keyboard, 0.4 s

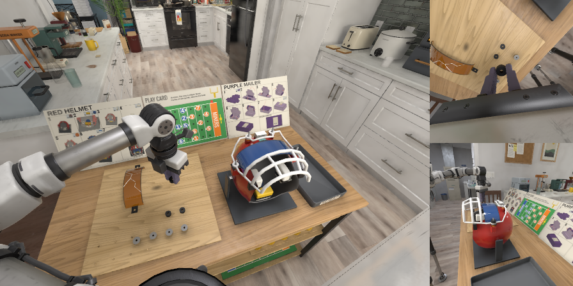R -135 474 346, -1 100 0, 88 1 -47, 21. Base. Head -25 43. Camera 703, 0 68 73, 100 0 0

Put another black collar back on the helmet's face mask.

> d79 r74 w24 e6 x21
